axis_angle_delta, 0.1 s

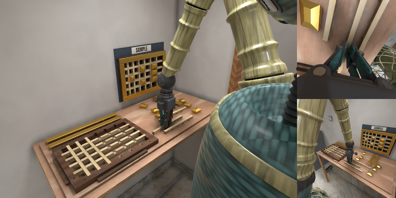R 500 -351 42, 0 0 -100, -98 19 0, 11. Camera 96 335 533, 55 -73 -41, -81 -59 -3

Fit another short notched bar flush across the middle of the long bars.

position: 0.0 0.0 0.6; gripper: 0.0
